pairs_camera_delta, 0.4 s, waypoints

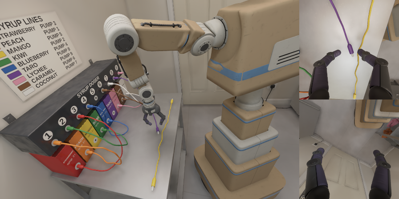R 750 -425 870, 22 79 57, -94 32 -8, 126, tips 0 -74 146, 0 74 147. L 32 133 772, 22 74 63, 97 -8 -25, 43, tips 0 30 146, 0 -29 147. Base. Camera 609, -22 -79 -57

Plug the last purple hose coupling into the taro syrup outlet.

R: position x=+0 y=+0 z=+0 rotation rx=+0.1 ry=+0.0 rz=+0.0 | L: position x=+4 y=+5 z=-1 rotation rx=+0.7 ry=-2.8 rz=-2.8 grip=-1 thumb thumb_x=+0 thumb_y=+0 thumb_z=+0 index index_x=+0 index_y=+0 index_z=+0
